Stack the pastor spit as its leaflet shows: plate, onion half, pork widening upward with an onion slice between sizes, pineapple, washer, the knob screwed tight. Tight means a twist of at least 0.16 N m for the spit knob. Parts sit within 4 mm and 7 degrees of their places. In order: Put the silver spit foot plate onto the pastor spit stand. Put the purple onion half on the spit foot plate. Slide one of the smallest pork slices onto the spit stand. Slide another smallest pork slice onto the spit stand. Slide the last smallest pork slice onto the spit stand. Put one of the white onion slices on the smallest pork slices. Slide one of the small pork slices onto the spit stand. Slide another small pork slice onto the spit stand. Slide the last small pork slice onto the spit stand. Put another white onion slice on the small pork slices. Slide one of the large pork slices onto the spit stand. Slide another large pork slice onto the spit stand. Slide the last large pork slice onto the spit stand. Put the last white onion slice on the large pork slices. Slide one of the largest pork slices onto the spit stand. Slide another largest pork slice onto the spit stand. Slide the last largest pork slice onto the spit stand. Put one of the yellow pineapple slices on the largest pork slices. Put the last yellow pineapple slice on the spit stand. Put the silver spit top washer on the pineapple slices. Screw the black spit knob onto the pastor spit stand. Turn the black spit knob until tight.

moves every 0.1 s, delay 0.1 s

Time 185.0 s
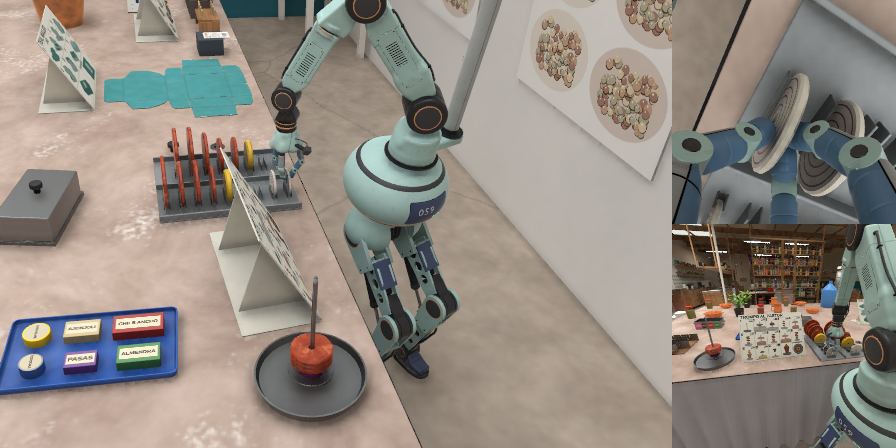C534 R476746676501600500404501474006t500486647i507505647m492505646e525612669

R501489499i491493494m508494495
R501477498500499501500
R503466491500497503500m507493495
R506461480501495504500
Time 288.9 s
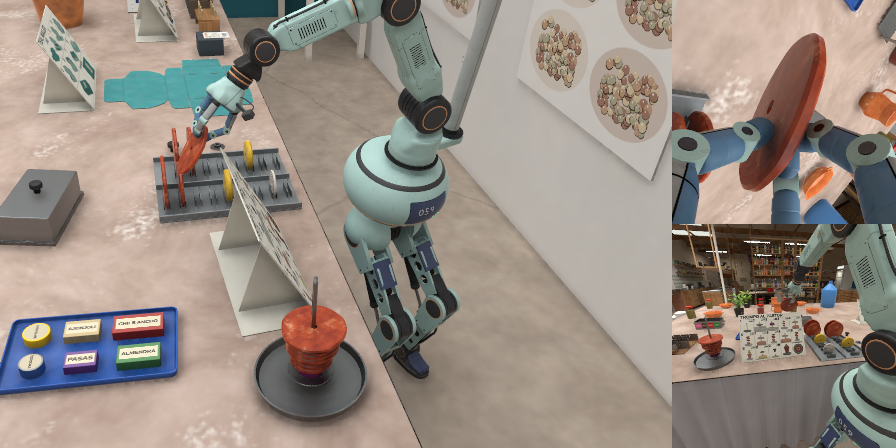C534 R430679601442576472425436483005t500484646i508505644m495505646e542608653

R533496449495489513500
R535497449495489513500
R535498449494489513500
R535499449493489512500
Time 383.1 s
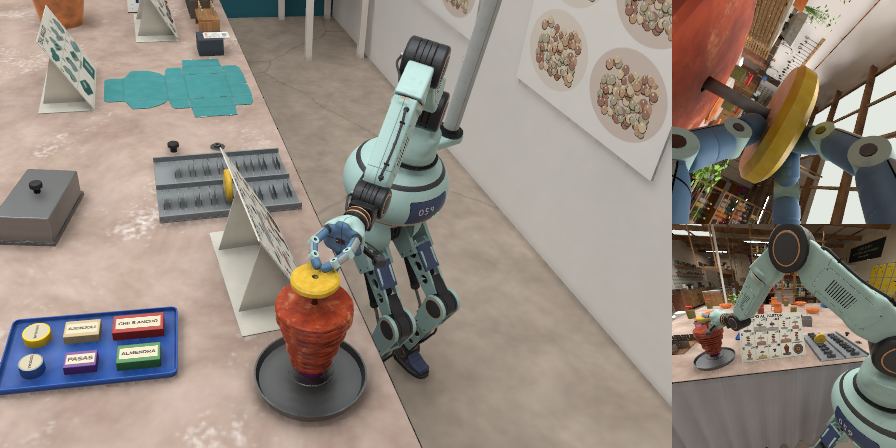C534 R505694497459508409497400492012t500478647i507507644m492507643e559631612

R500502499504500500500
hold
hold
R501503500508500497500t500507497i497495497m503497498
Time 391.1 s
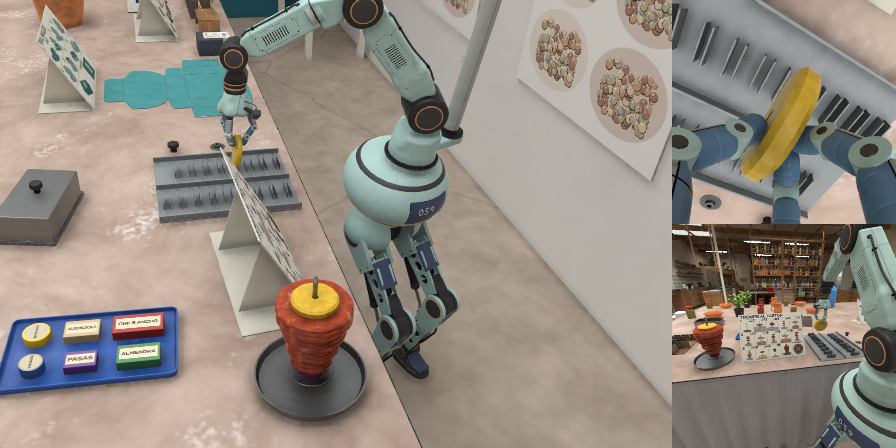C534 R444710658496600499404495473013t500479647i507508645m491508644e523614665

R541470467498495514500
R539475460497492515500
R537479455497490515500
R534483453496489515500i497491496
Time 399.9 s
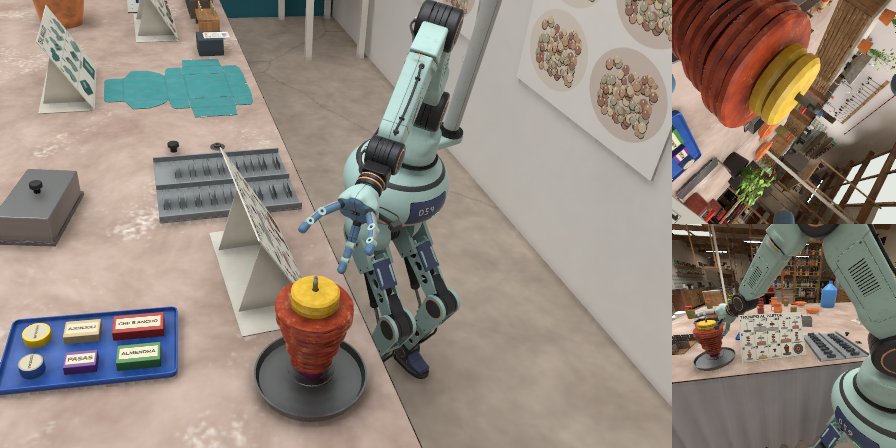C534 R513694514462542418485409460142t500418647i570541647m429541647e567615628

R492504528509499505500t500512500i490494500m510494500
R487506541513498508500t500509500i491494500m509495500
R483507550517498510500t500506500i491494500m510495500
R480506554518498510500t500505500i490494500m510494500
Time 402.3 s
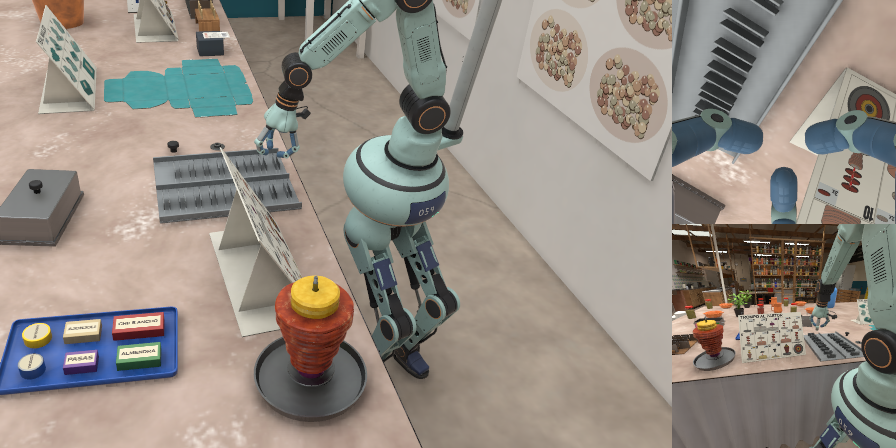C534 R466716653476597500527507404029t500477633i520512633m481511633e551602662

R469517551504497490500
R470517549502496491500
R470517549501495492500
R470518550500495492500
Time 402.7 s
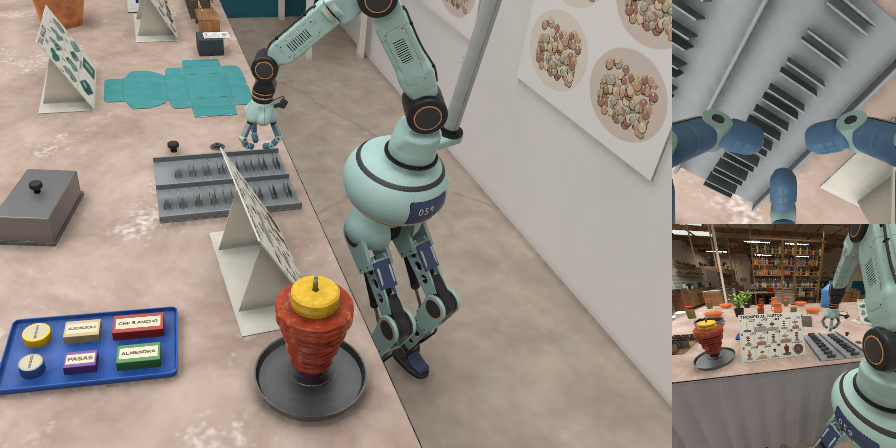C534 R454723675491600502534506406030t500477632i520512633m480511633e532608669

R470519549499494493500
R470520549499493495500
R471520549499493496500
R471520549498492497500
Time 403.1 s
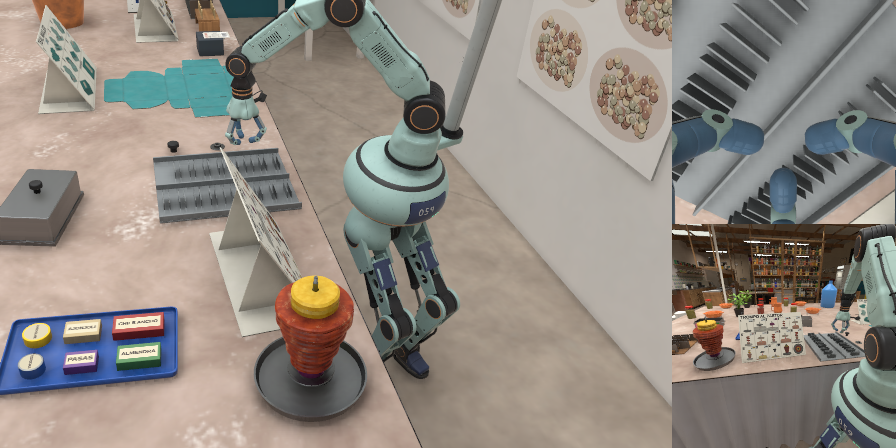C534 R440733700502600500544499410030t500477632i520512633m480511633e510623684

R471520549498491498500
R470521549499490500500
R471521548499489501500
R472521547500489502500
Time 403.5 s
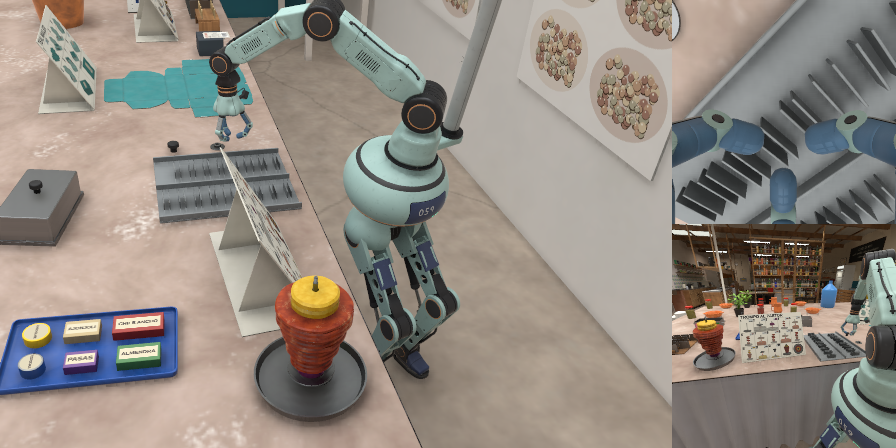C534 R429741719505600497556495417030t500477632i520512633m480511633e500634696

R472522547501488502500
R475522542501489503500
R478521536501490504500
R484516527502492503500
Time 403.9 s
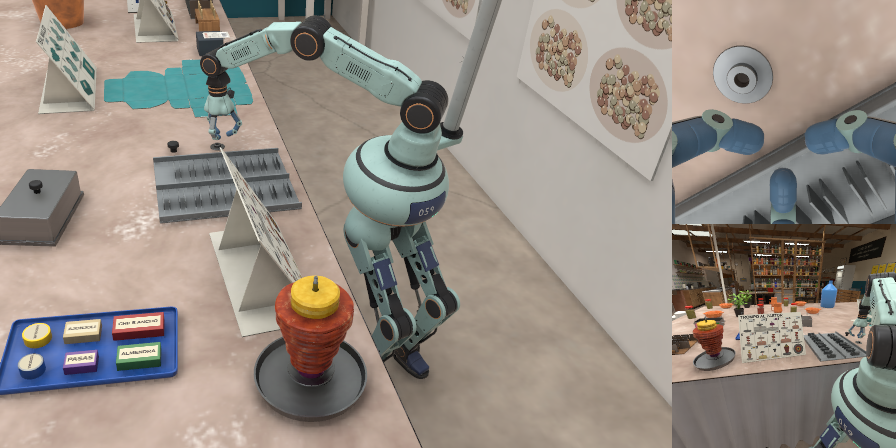C534 R417751741502600498570497429030t500477632i520512633m480511633e491658711

R490511518502495503500
R495506508
R498501502
hold
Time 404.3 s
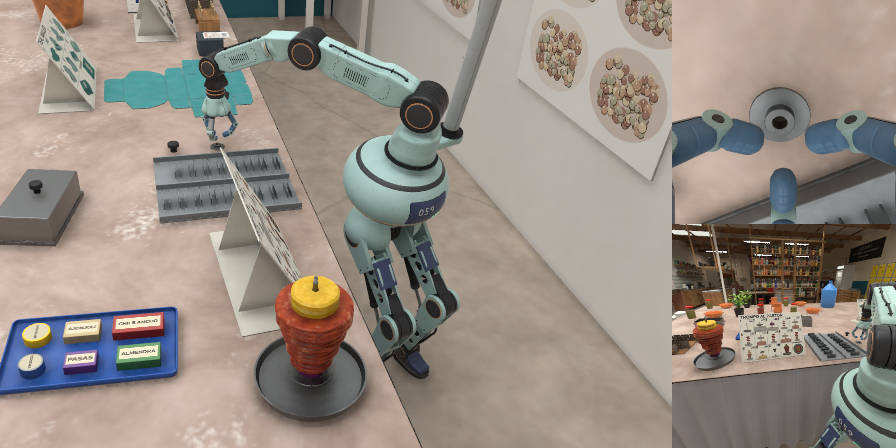C534 R415754746500600499574500432030t500477632i520512633m480511633e490663714

hold
R499510501
R498518501501500500500
R498519501
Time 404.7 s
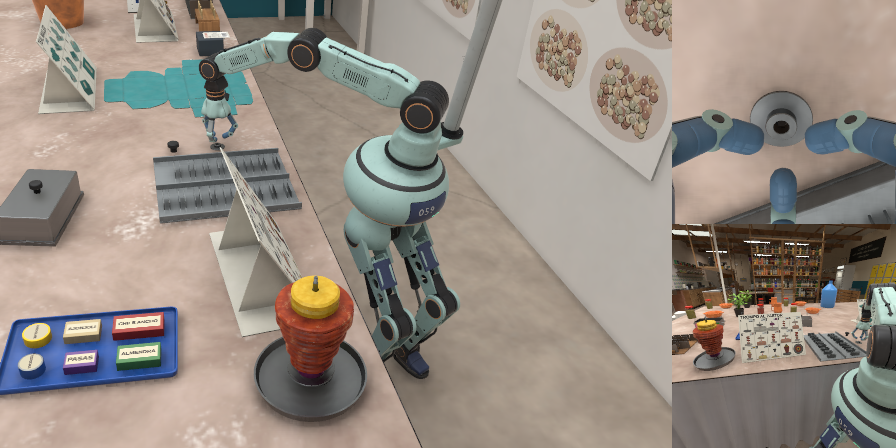C534 R415757746500600500573500432030t500477632i520512633m480511633e490664714

R499515500
R500509500
hold
hold
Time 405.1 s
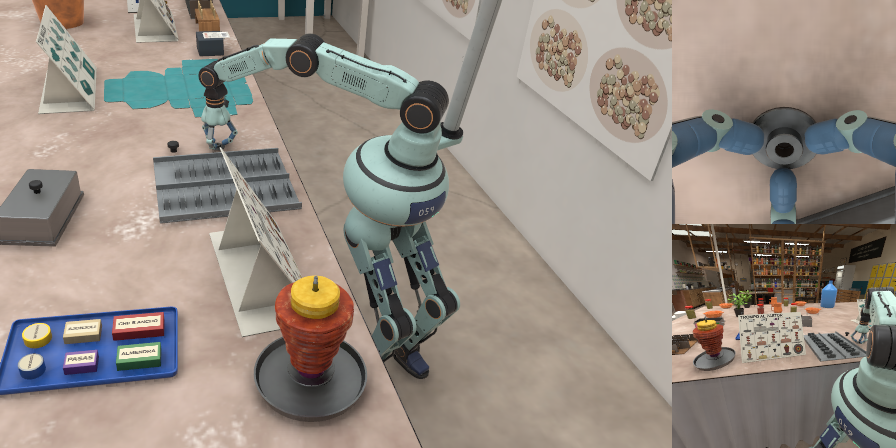C534 R414762746500600501574500432030t500477632i520512633m480511633e489668714

hold
R500501500
R500504500
R500506500
R500506500
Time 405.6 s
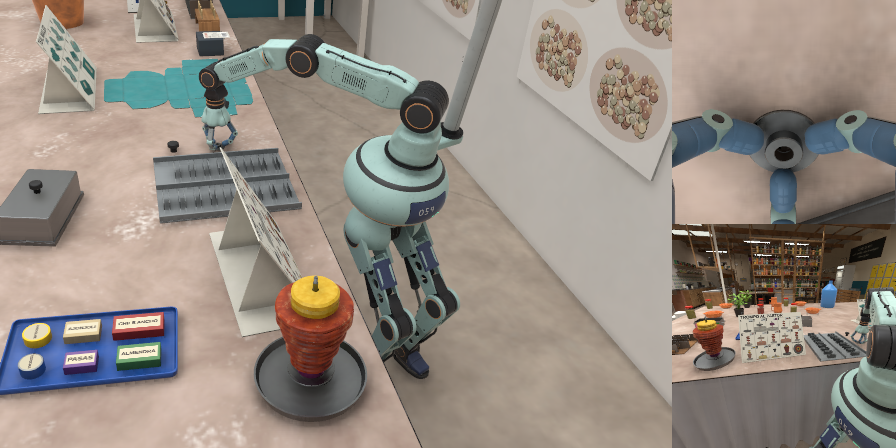C534 R414764746500600501574500432030t500477632i520512633m480511633e489669714

R500500500
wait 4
Rm501501500
Rt500503500i497498500m503499500
Rt500505500i496497500m504498500
Ri496497500m504498500
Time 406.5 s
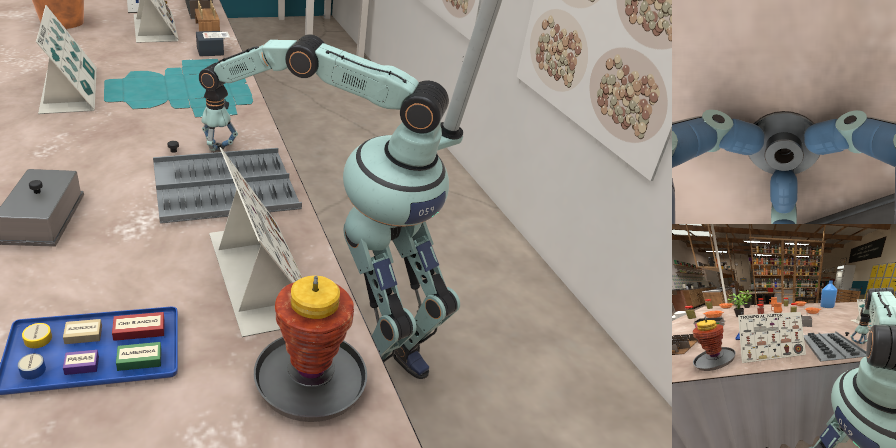C534 R414764746500600501574500432028t500478632i519511633m481511632e489669714

Rt500504500i496498500m504498500
Rt500498500i499500500m504498500
Rt500500499i498499499m502499499
R500501500t500502498i495497497m504498497
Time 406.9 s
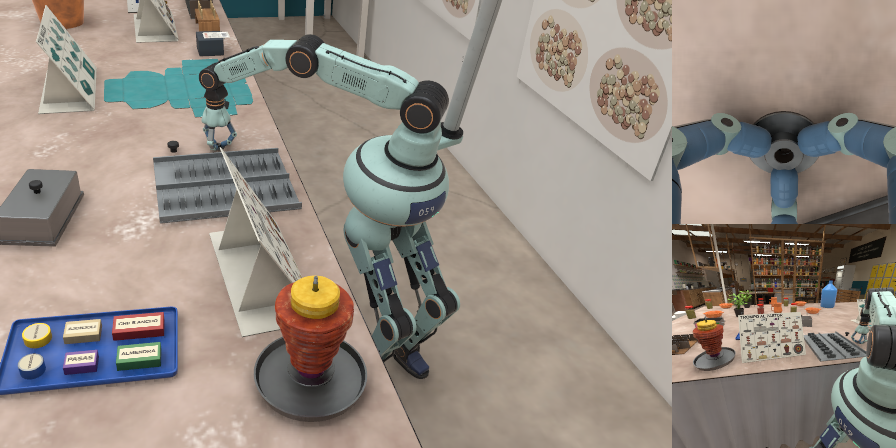C534 R414764746500600501574500432021t500481633i516509633m485509633e489669714

R500502500t500504498
Rm503498497
hold
Ri496497497
Ri495497497m504497498
R500502500
Rt500504498i495496497
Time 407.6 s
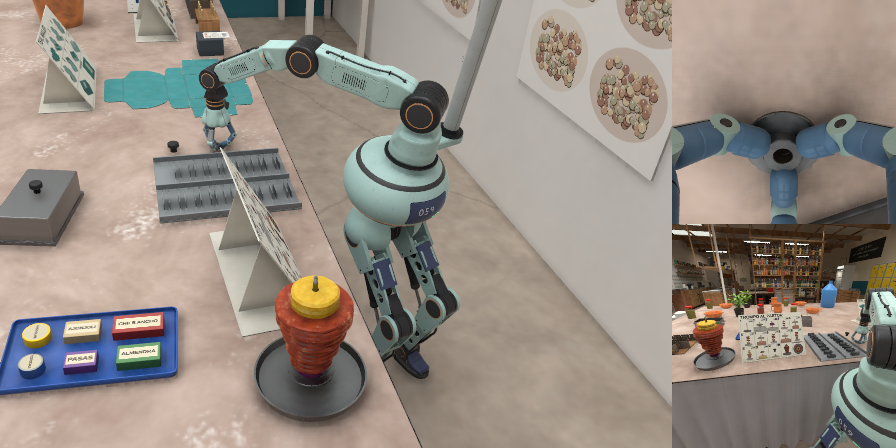C534 R414764746500600501574501432019t500482632i515509632m485508631e489669714

R499501500m505497497
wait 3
R500502500
hold
hold
R500493500
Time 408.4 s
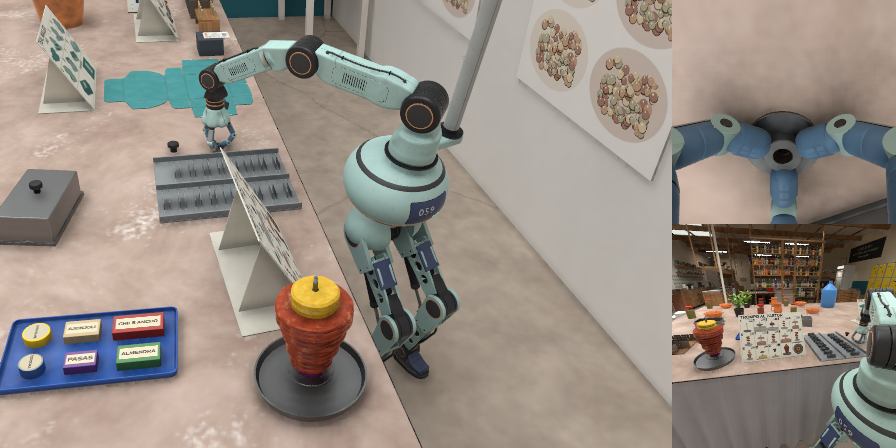C534 R414764746500600501574501432018t500482631i515508632m486508631e488670714

R501483498
R505472492499499498500
R510467483499498496500
R517468470499496494500
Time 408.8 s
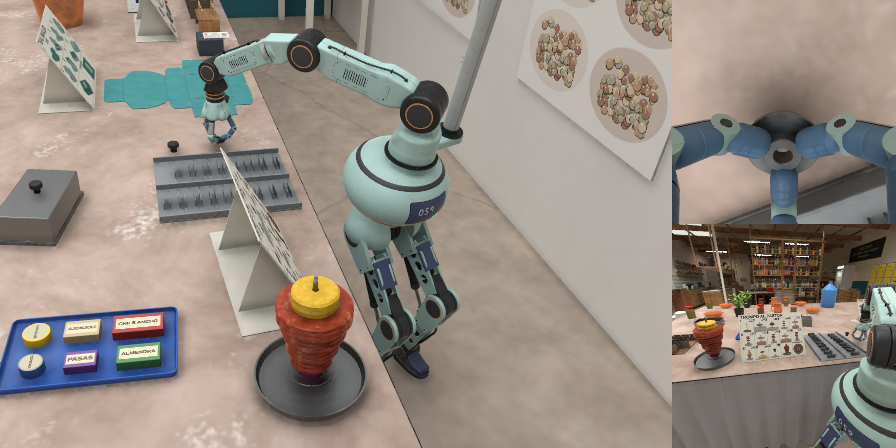C534 R416753743502600500574498433018t500482632i515508632m486508631e490661712

R522471459498495492500
R525472453498494491500
R525474453498494492500
R525474452498493493500
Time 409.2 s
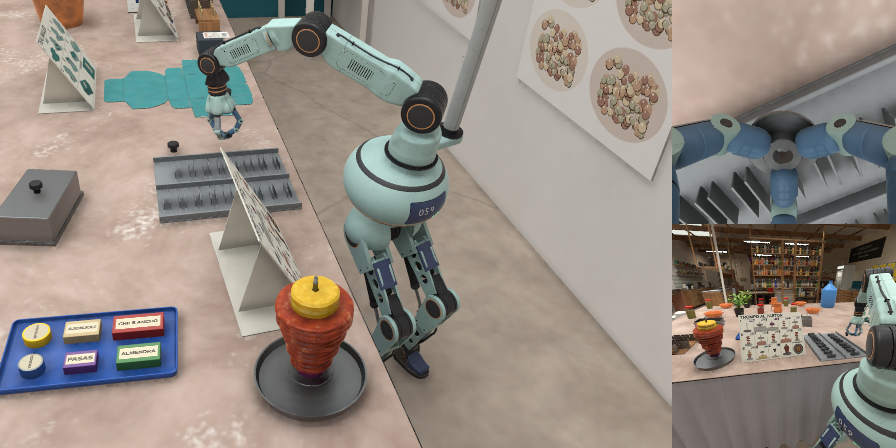C534 R425743726512599498579489439018t500482632i515508632m486508631e493649703

R524474453498493493500
R525474453499493494500
R525474454499493495500i495495497m504496498
R525473453499493495500
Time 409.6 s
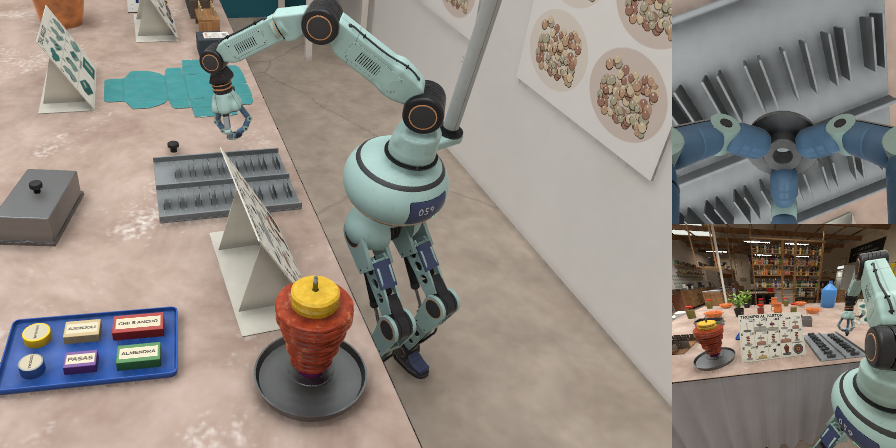C534 R436731705520598498583482448018t500482632i515508632m486508631e499635690

R526474453500492496500
R526474453500492497500
R526473453500491497500
R525473453500491498500
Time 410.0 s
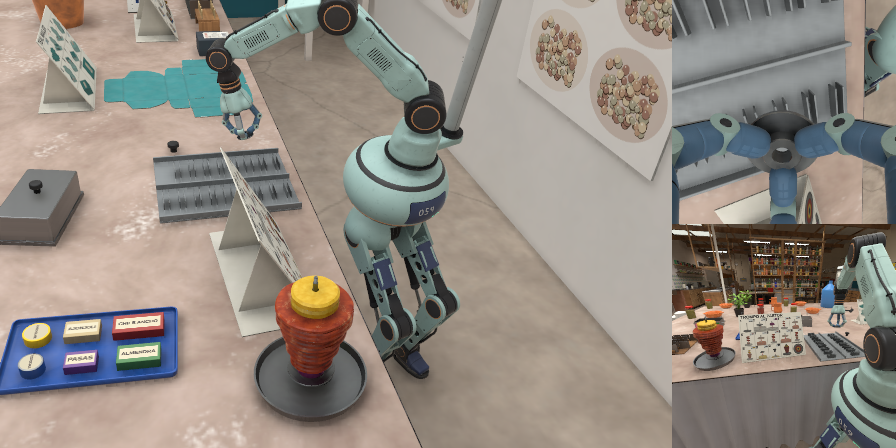C534 R447720684525597501588478458018t500482632i515508632m486508632e509624678

R525474452499490499500
R525474452499489499500
R523474452500489500500
R522475451500489501500
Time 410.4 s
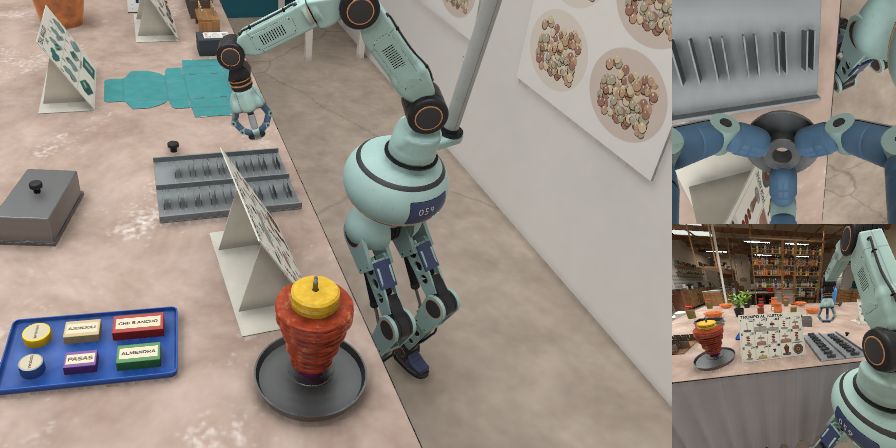C534 R458708663525597505594478473018t500482632i515508632m486508632e521615666

R521475449499488501500
R520476448498487502500
R518477448498487503500
R516478447498487503500
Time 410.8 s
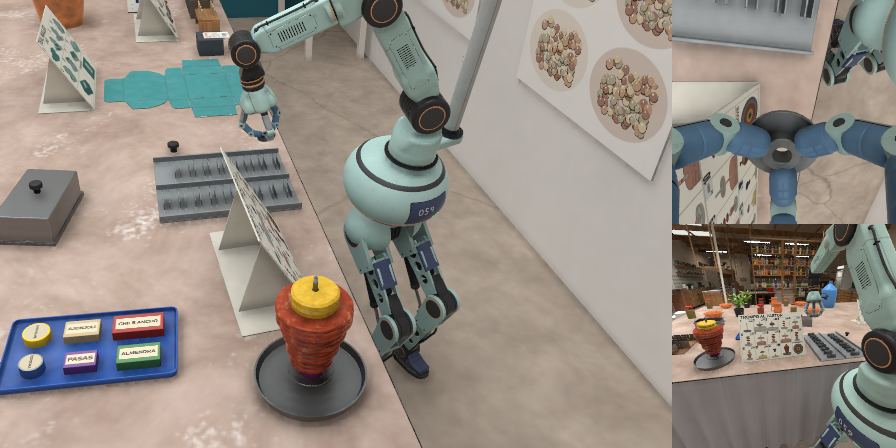C534 R466698640520598509598481491018t500482632i515508632m486508632e532611657

R514479447497487503500
R512480446497487504500
R511482446496487504500
R511483445496487504500
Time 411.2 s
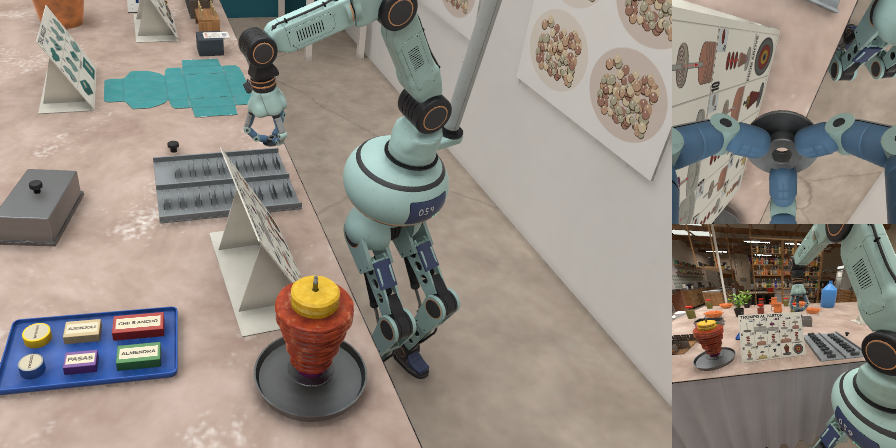C534 R472688613511599509598488514018t500482632i515508632m486508632e541610648

R509484444496487504500
R509485443495487503500
R509487445495488503500
R508489450495490503500
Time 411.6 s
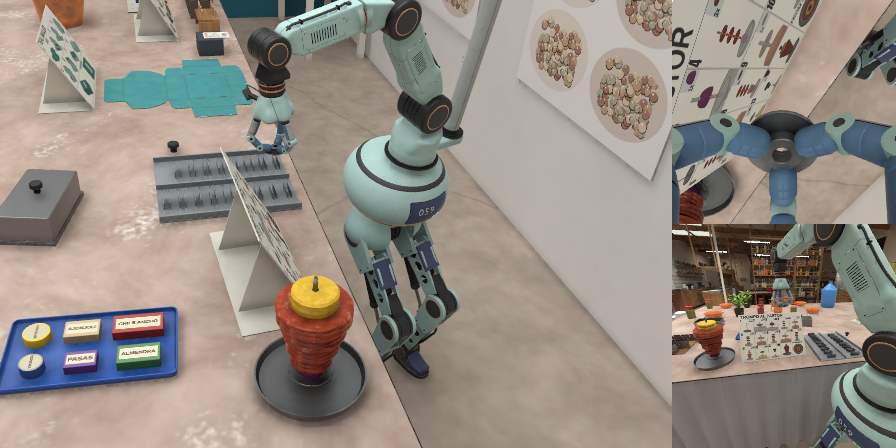C534 R476681591505600505595494532018t500482632i515508632m486508632e541613642

R507491457496491503500
R506493467496493502500
R505495478497495501500
R502497490
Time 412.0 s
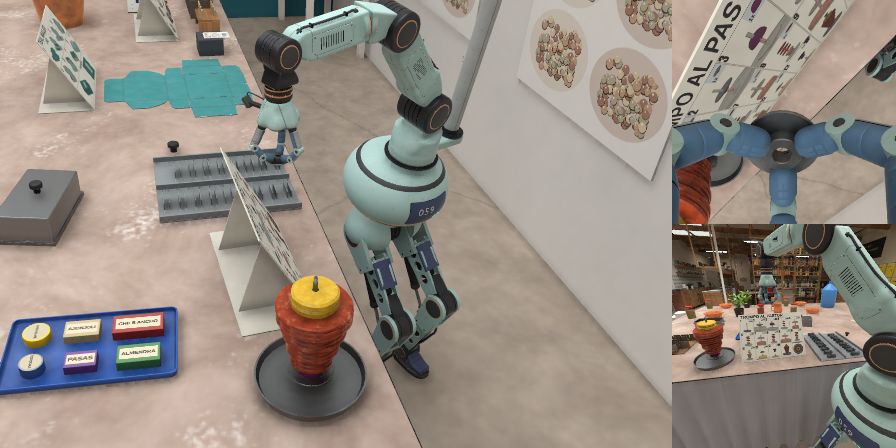C534 R478678574501600501590499543018t500482632i515508632m486508632e541618634

hold
hold
hold
hold
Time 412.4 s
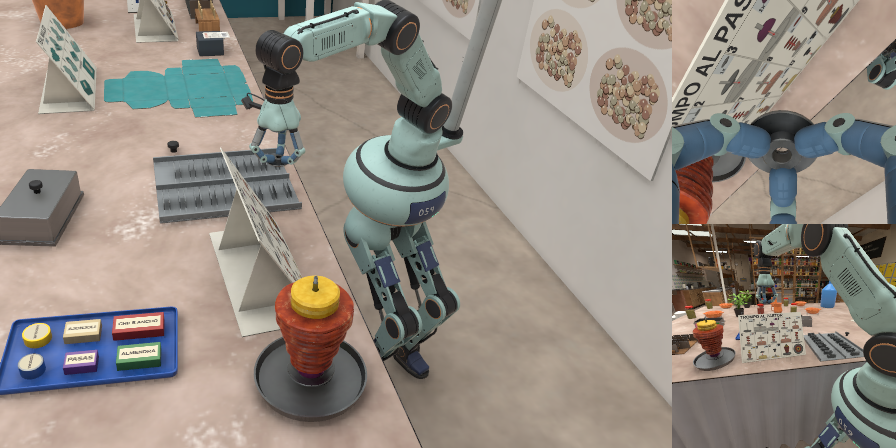C534 R479677572501600500590499545018t500482632i515508632m486508632e540619633

B506499500
Rt500505497i496496497 B516496500
B527493500
R502501496 B537490501
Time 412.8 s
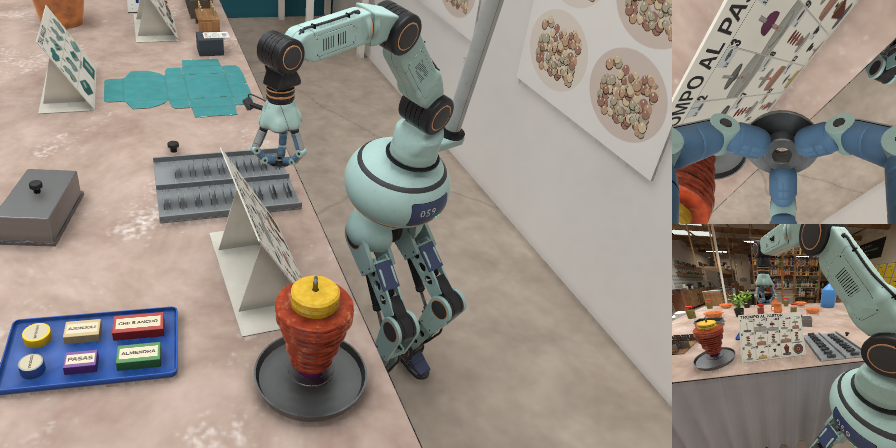C534 R480677569501600499590500544018t500482632i515508632m486508632e541619631

B546488501
R501500498 B552486500
B558485500
B561485501
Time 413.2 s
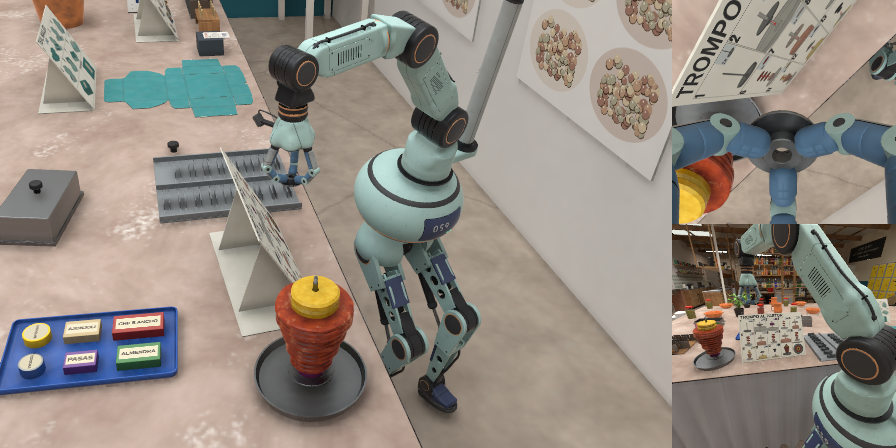C534 R488677548501600500589500545018t500482632i515508632m486508632e549619612

B563484501
B563484500
Rm503496497 B559485500
B554486501
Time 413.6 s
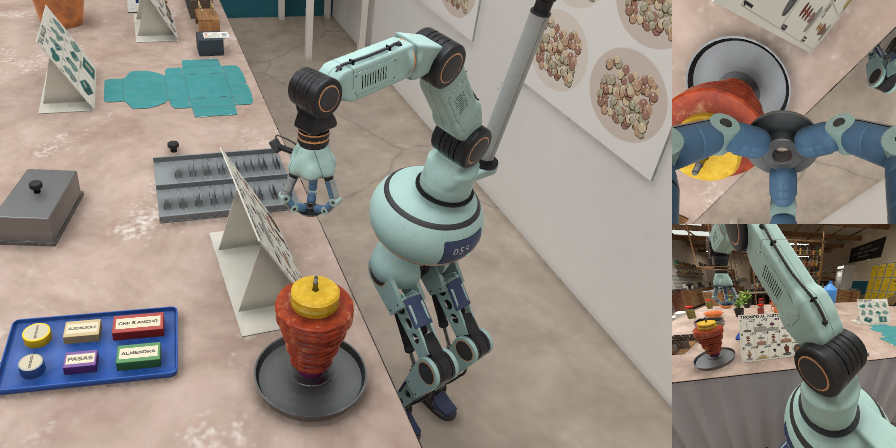C534 R501677518501600500589499545018t500482632i515508632m485508632e562619579

B548488501
B540490500
B531492500
B520494500
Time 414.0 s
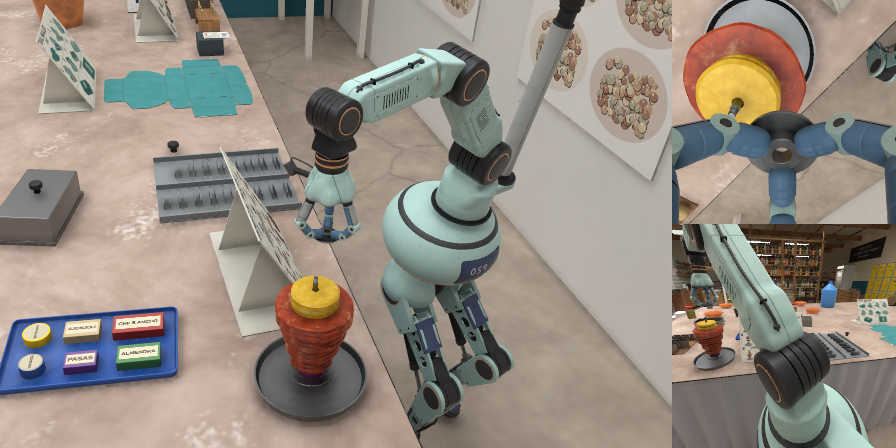C534 R508677500500600500589500545018t500482632i515508632m485507632e569619561

B509497500
hold
hold
hold
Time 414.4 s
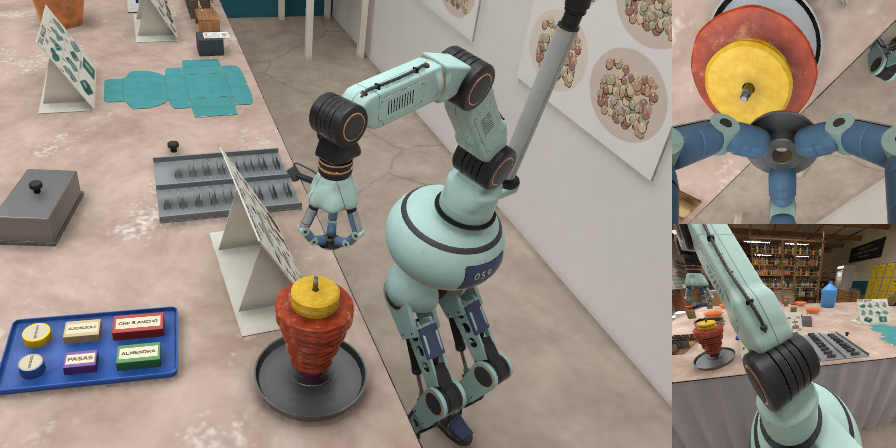C534 R508677498501600500589500545018t500482632i515508632m485507632e570619559

hold
hold
hold
hold
R495500494
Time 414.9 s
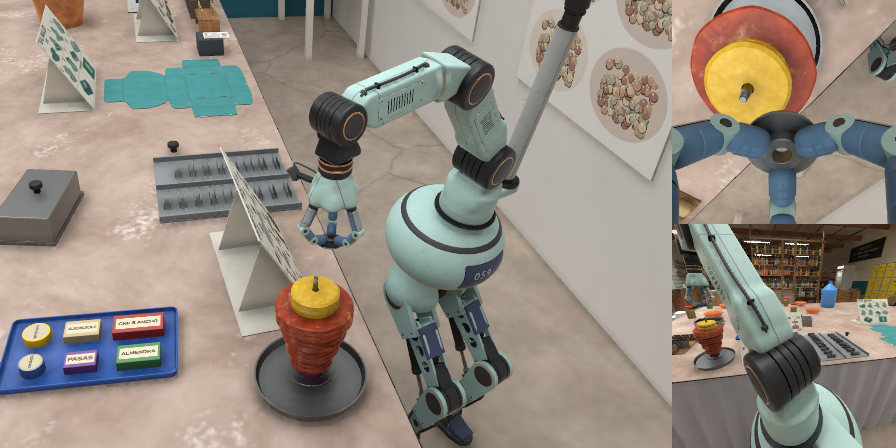C534 R509677498501600500589500545018t500482632i515508632m485507632e570619559

R491501488
R488502485
R488501486500501500500
R491501489
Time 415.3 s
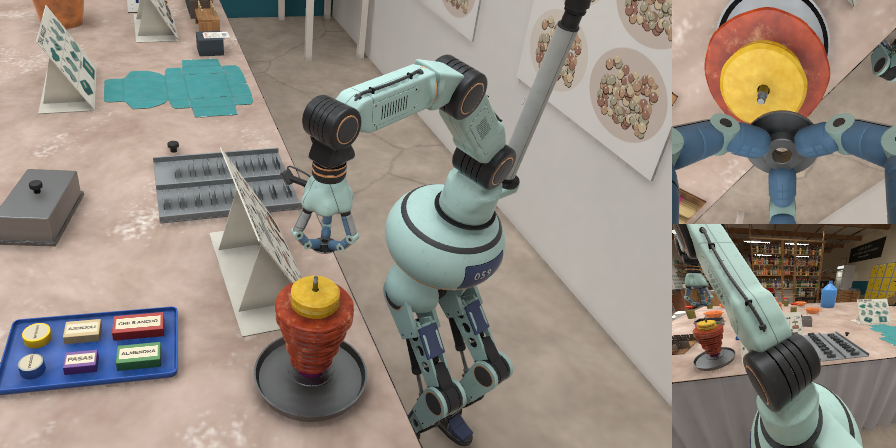C534 R504678493501600500589499545018t500482632i515508632m485507632e564626554

R494500492
R497500496
hold
hold
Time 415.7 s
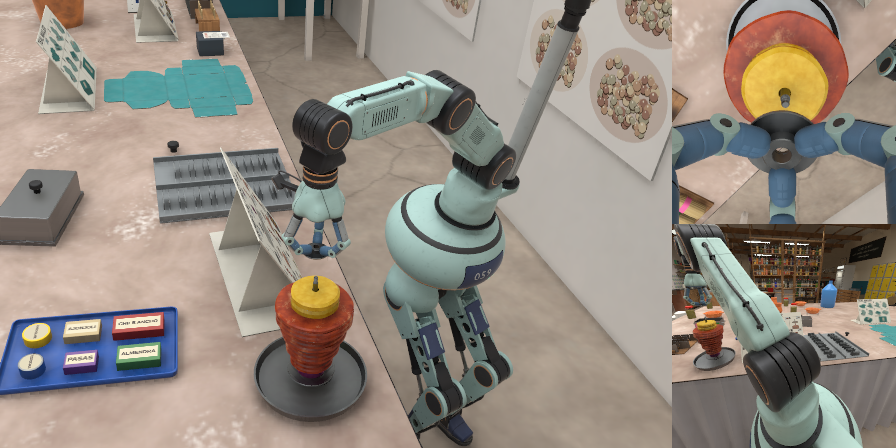C534 R502678490501600500590499544018t500482632i515508632m485507632e561629552

hold
R500509500500500501500
R501519501
R502524501
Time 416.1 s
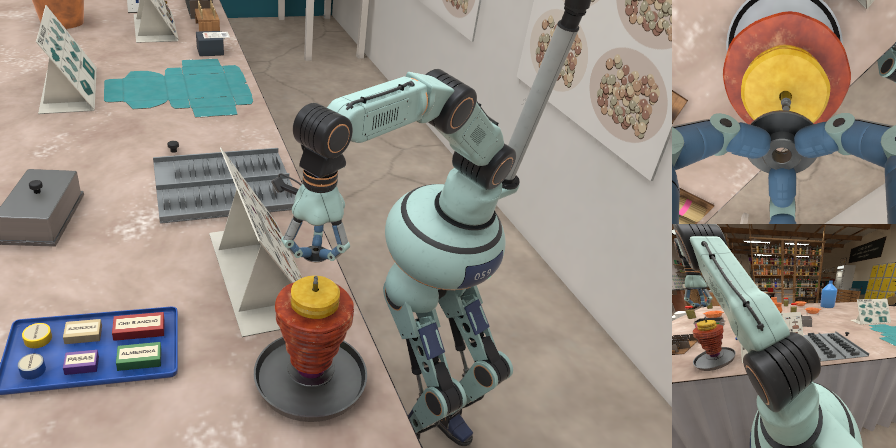C534 R502682491500600500590500544018t500482632i515508632m485507632e562628553

R502523501
R501521501
R500516501
R500508500
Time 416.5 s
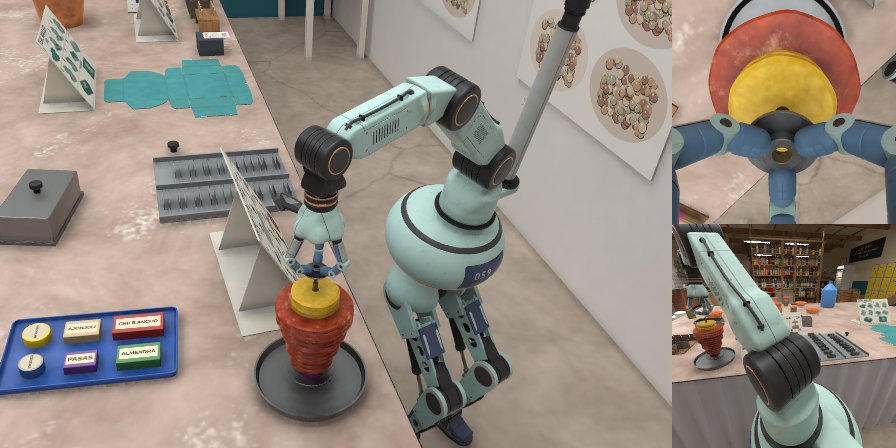C534 R503690491500600500590500544018t500482632i515508632m485507632e564627553

R501502500
hold
hold
R499500500
R499502500
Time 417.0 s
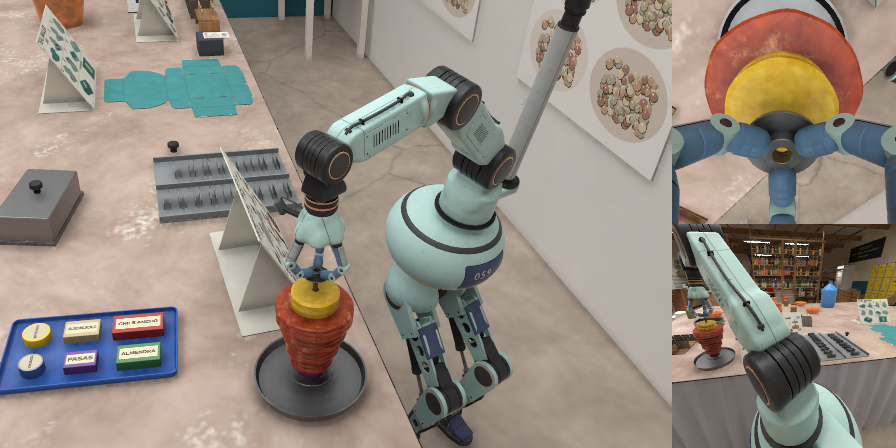C534 R503692491500600500590500544018t500482632i515508632m485507632e564627553

R500504500
R500505500
R500506500
R500506501
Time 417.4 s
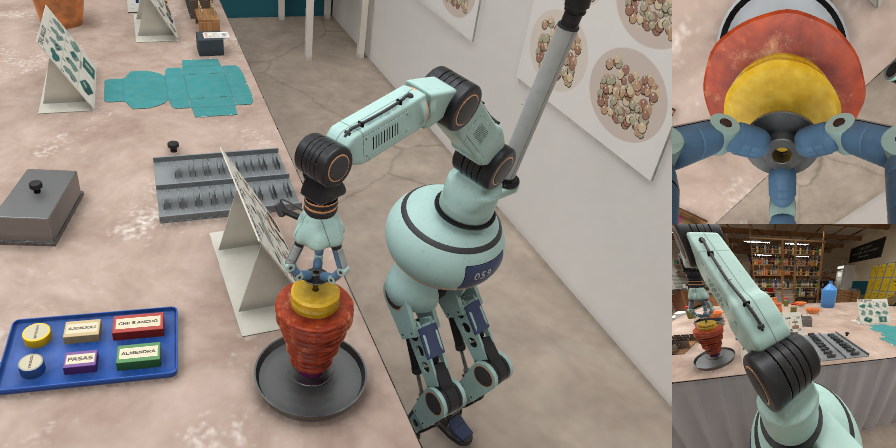C534 R503693491500600500590500544018t500482632i515508632m485507632e564627553

R501506500
R500505500
R500505500
R500504500
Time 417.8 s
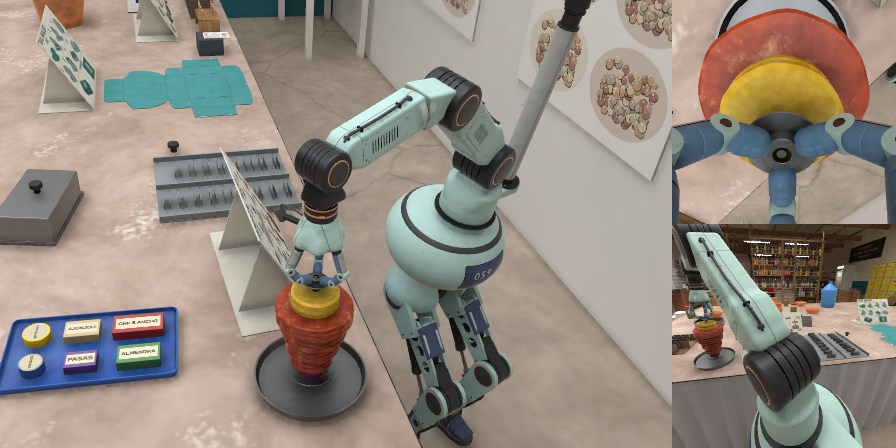C534 R503696491500600500590500544018t500482632i515508632m485507632e564627552

hold
hold
hold
R500503501501500501500
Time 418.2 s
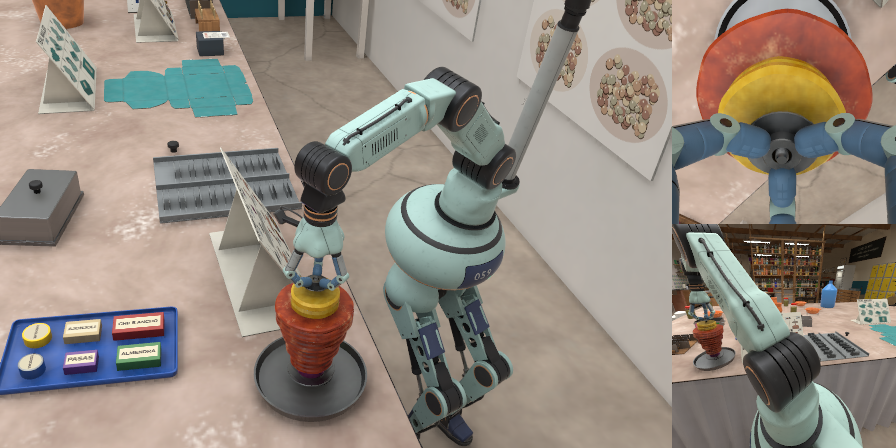C534 R503697491500600500590500544018t500482632i515508632m485507632e564627552

R500507501
R500508500i496495497m503497498
R500506500
hold
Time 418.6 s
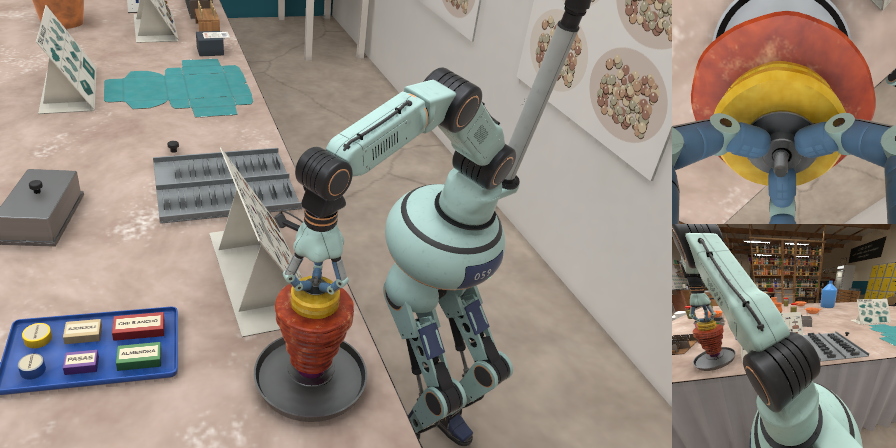C534 R503700491499600501590501544018t500482632i515507632m485507632e564628552

hold
hold
Rt500503498i498498498m502498499
Rt500500499i499500500m501500500
Rt500498500i502501500m498501500
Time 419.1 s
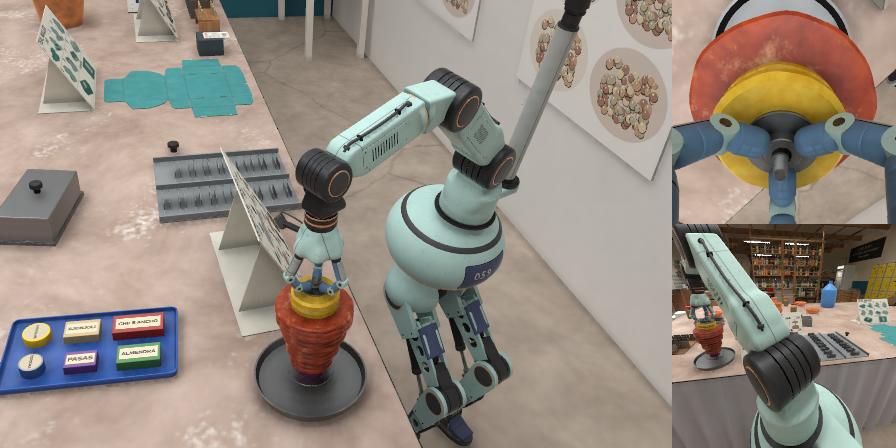C534 R503700491499600501590501544019t500481632i516508632m485508632e564628552

Rt500496500i504502500m496502500
Rt500490501i510506500m490506500
Rt500488501i511507500m488507500
Rt500491501m491506500
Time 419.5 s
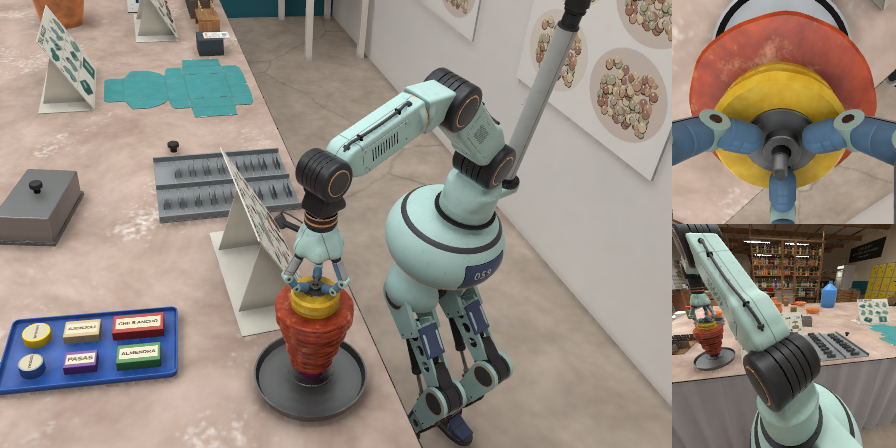C534 R503700491499600501590501544039t500472633i524513632m477513632e564628552

Ri504503500
Rt500499500
R500499500
R500496500
R500491500
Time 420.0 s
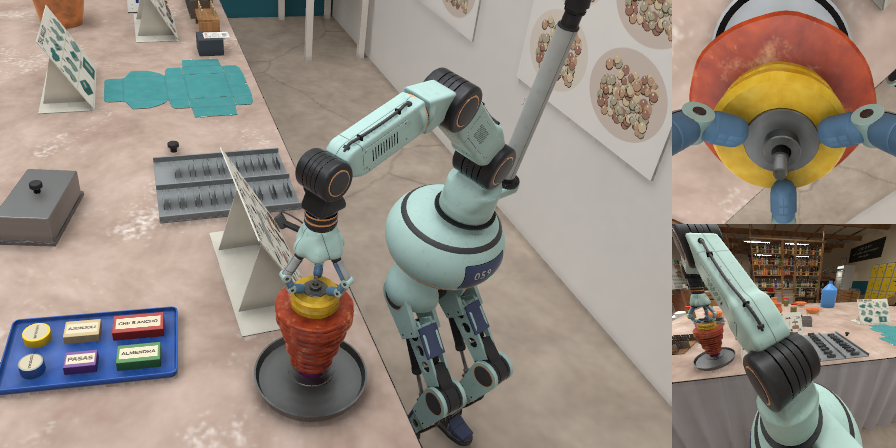C534 R503700491499600501590501544048t500467633i528515632m472516632e564628552

R500483500
R500476500
R498473508500501499500
R495474523501503498500
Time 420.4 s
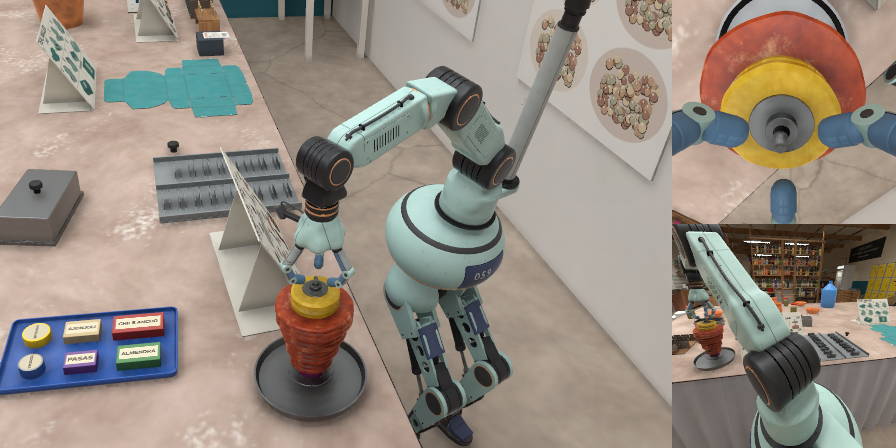C534 R503691491499600501590501544048t500467633i528515632m472516632e564626554

R487479537501507497500
R478485546501510496500
R470490549502511497500
R466494548502511499500
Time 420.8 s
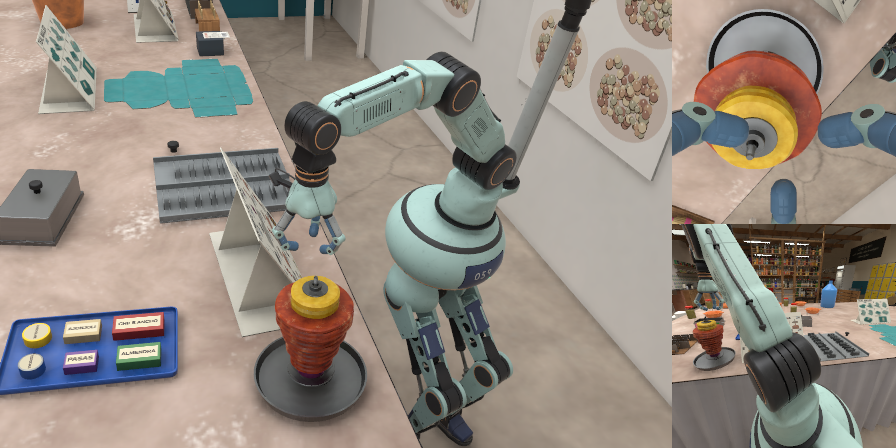C534 R498684506503600501594497535048t500467633i528515632m472516632e563622560

R465495549502511500500
R466493550502511500500
R467492551502512500500
R468492550502512500500
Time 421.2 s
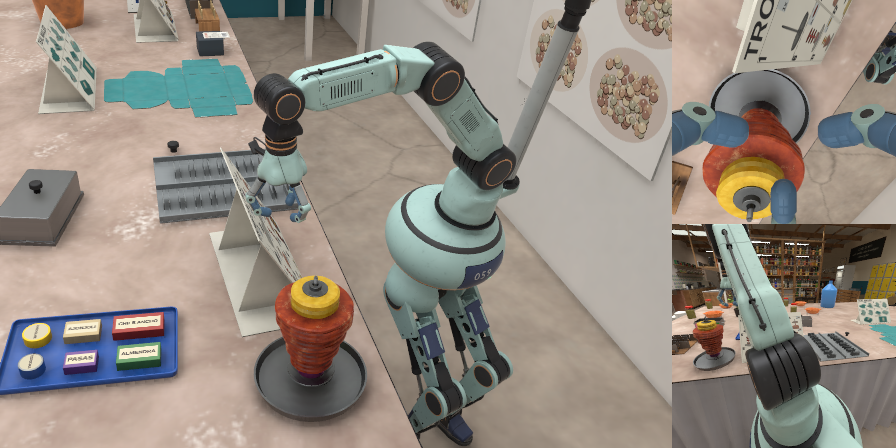C534 R483681528505600503598495519048t500467633i528515632m472516632e556621569

R468491551501511501500
R469492551500511501500
R470494550500511501500
R469495550500510502500
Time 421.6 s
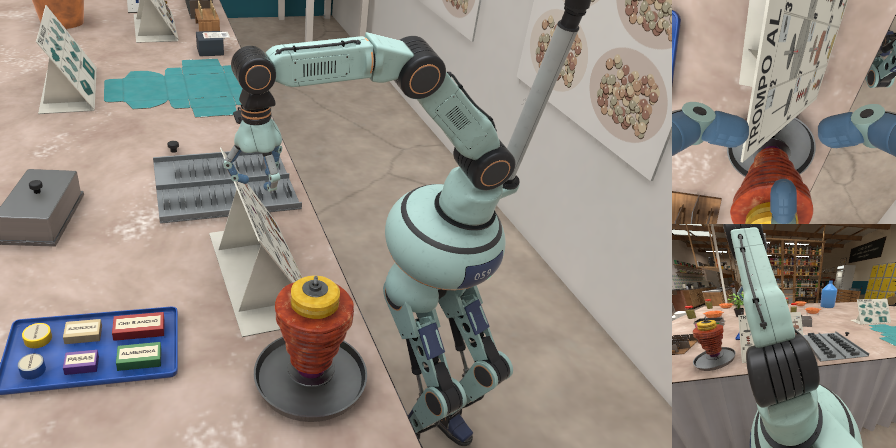C534 R468677554505600502600495499048t500467633i528515632m472516632e546622581

R470495547500509502500
R473495542500508503500
R478497534499507503500
R484497524499505502500
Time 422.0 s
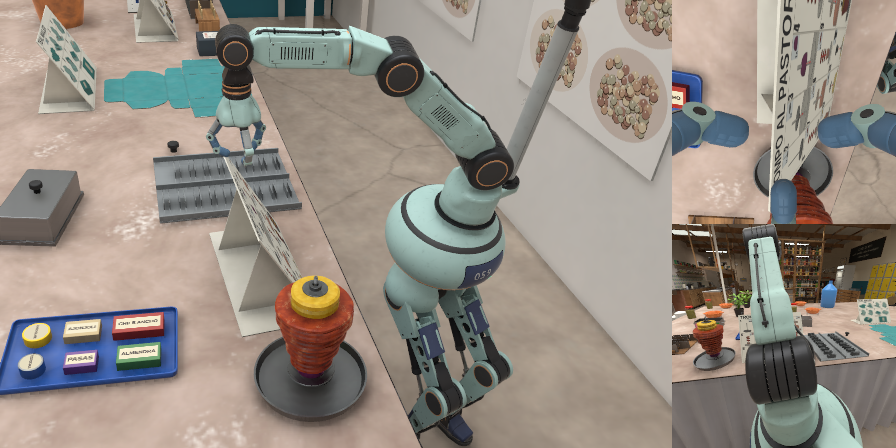C534 R457675572502600501599498487048t500467633i528515632m472516632e540625588

R490497514500503502500
R496499505
R500500501
hold
